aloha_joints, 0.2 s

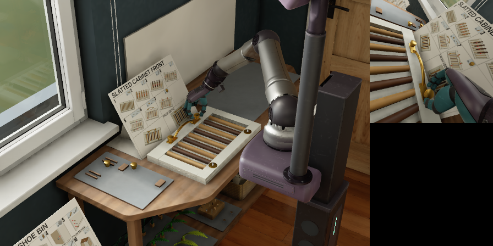R joints 50 75 24 60 19 47 -102, 595 -279 59, 0 -1 -100, 71 71 -1, 28, tips 15 25 124, 23 68 126, 6 67 125, -9 40 66, -21 39 59. Torso joints 745. Base. Camera -540 1453 1382, 47 -69 -55, -83 -56 -1
[0.878, 1.310, 0.417, 1.047, 0.330, 0.818, -1.786, 0.29, 0.015, 0.025, 0.124, 0.023, 0.068, 0.126, 0.006, 0.067, 0.125, -0.009, 0.040, 0.066, -0.021, 0.039, 0.059, 0.745, 0.000, 0.000, 0.000]

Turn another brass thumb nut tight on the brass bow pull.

[0.784, 1.479, 0.429, 0.645, 0.159, 1.317, -2.051, 0.24, 0.015, 0.024, 0.124, 0.023, 0.062, 0.126, 0.006, 0.063, 0.125, -0.009, 0.040, 0.066, -0.021, 0.039, 0.059, 0.745, 0.000, 0.000, 0.000]
